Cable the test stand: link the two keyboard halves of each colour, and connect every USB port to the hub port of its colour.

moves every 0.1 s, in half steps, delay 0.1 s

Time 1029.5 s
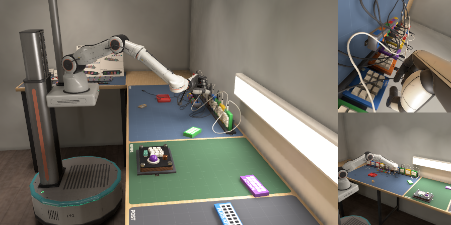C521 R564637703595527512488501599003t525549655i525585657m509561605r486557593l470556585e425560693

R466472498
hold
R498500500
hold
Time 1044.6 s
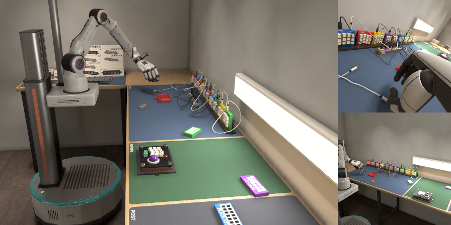C521 R473648805535594496559475423008t524545654i525588657m509562605r486557594l469555584e382528767

R500480500483474476500
R502482498485474478500
R502482498487474477500
R502480498487472479500
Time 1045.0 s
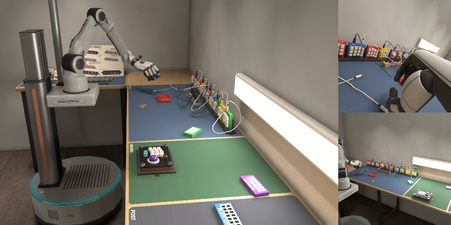C521 R475644805551586494567456440008t524545654i525588657m509562605r486557594l469555584e379526767

R502480498487470479500
R502482498489470479500
R504484498492470481500
R504482498494468481500
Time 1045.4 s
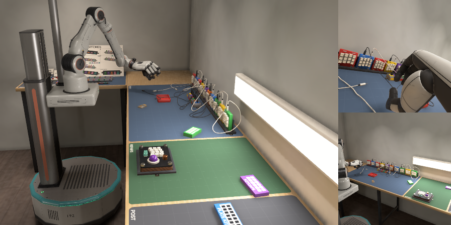C521 R476640806564577499571441461008t524545654i525588657m509562605r486557594l469555584e377525766

R504480498496468482500
R504482500498466484500
R506484499500464486500
R506484499505464487500
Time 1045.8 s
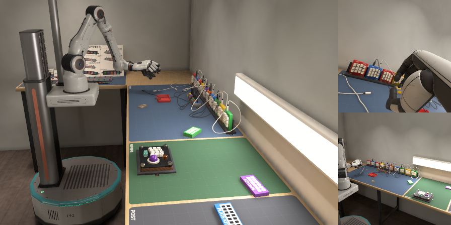C521 R477636807571569514570431481008t524545654i525588657m509562605r486557594l469555584e379523762

R506484497507464489500
R506486497509464491500
R508488499509464495500
R508490499512466497500
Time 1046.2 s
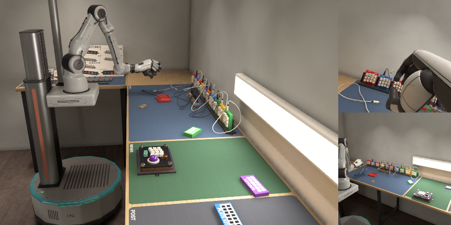C521 R478632808569563536568427497008t524545654i525588657m509562605r486557594l469555584e383522755

R508490499514466496500
R508492499514464498500
R510492499514464500500
R510494499512464503500
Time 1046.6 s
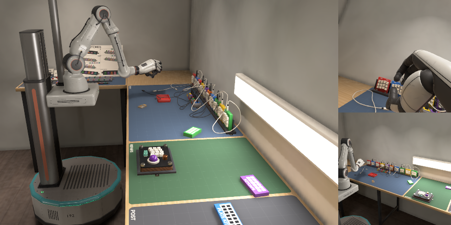C521 R479631810557558558567426508008t524545654i525588657m509562605r486557594l469555584e391523748

R510496499512462503500
R510498499510462501500
R510498499508464501500
R510498499506464501500
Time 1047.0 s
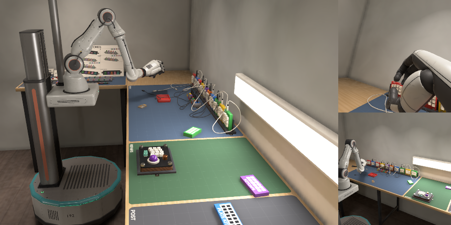C521 R480631812537554576564426521008t524545654i525588657m509562605r486557594l469555584e400526740

R510498499504462500500
R510500499502462498500
R510502501500462496500
R508502501498464496500
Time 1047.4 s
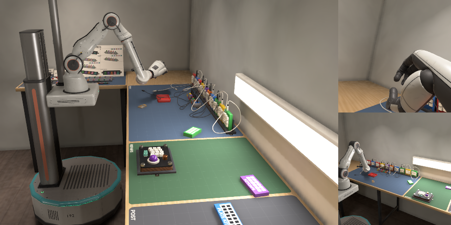C521 R480631812514552584556425537008t524545654i525588657m509562605r486557594l469555584e409532734

R508502501493464495500
R506502501491464493500
R506502501489466491500
R506504501487468492500
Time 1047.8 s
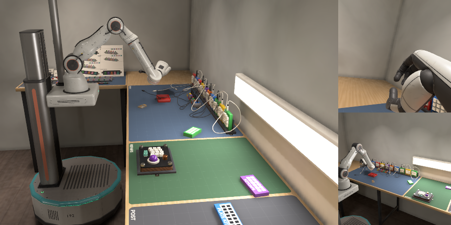C521 R481633813493556582540426554008t524545654i525588657m509562605r486557594l469555584e415538732

R504504502487468490500
R502504502485468490500
R502504504482470488500
R502504504480472488500
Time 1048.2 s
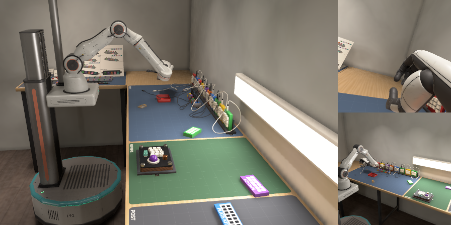C521 R481635813478566571519431570008t524545654i525588657m509562605r486557594l469555584e419544732

R502504504480472488500
R502506502478474488500
R502508504476474487500
R500508504476474487500
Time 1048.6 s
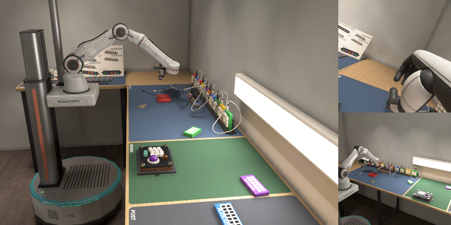C521 R482638813471579554497443582008t524545654i525588657m509562605r486557594l469555584e422548735

R500508504476476487500
R500508504474478487500
R500510504472480487500
R500512504472480485500
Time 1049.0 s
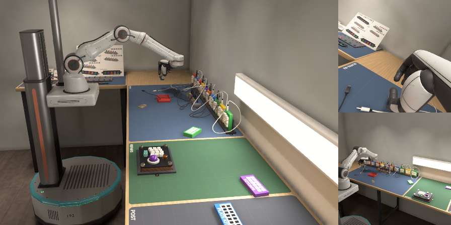C521 R482641813470590532477461589008t524545654i525588657m509562605r486557594l469555584e423552740

R500512502472480485500
R498514502470480485500
R498516502470482485500
R500522504472484487500
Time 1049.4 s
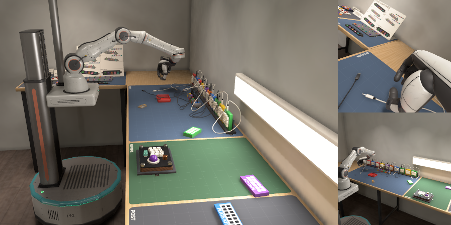C521 R483645812477597507460484590008t524545654i525588657m509562605r486557594l469555584e423555746

R500528504474486489500
R500536502483492494500
R500540500494496501500
R500528498
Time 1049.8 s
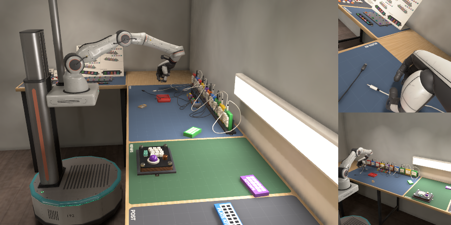C521 R484652812482598490452500588008t524545654i525588657m509562605r486557594l469555584e423560753

hold
hold
hold
R482508486
